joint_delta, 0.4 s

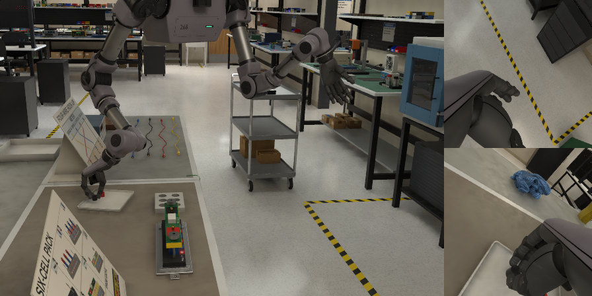R joints -38 13 96 -9 -89 149, 41 -432 39, -1 0 -100, -78 -62 0, 11, tips 15 34 124, 22 60 125, 5 59 124, -12 41 57, -27 38 52. L joints 17 0 114 -20 -106 141, 526 349 388, 81 -4 -58, 45 -61 66, 96, tips 15 12 123, 26 -105 124, 5 -106 125, -16 -106 122, -40 -102 103. Torso joints 766. Base. Camera 1444 -1174 672, -69 66 -29, 69 72 2

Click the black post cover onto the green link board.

R493500526492486499489t502511496i499493498m500496498r500502498l500502498 Lt500500500 B500500500
